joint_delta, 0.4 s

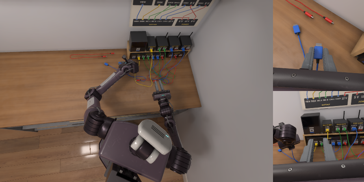R joints 2 30 -34 135 1 -35 25, 489 0 259, 83 56 -9, 56 -83 0, 20. L joints 33 29 -31 88 -32 -101 113, 603 327 76, 31 64 -71, 90 -43 1, 19. Torso joints 640. Base. Camera 42 93 1149, 34 2 -94, 39 -91 12

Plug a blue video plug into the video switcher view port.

R500500500500501501499500 L530488454519404577499481 B500500500
